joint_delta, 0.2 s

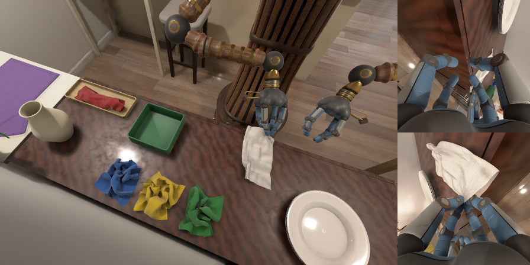R joints 42 55 -122 126 -6 -75 -57, 564 49 36, 71 30 -64, -69 47 -55, 1, tips 0 -11 181, 13 3 182, 0 9 182, -11 -1 181. L joints 75 79 -144 138 -19 -54 -42, 518 230 39, 73 -25 -64, 65 53 54, 43, tips 0 32 178, 31 0 179, 0 -31 179, -32 0 179. Torso joints 353. Base. Camera 1036 -112 745, -44 -15 -88, -35 93 2

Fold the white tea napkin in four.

R500503504506504495498499t500508496i488497494m500490495r510501495 L500500500500500500500501i500500500m500501500r500500500 B500500500
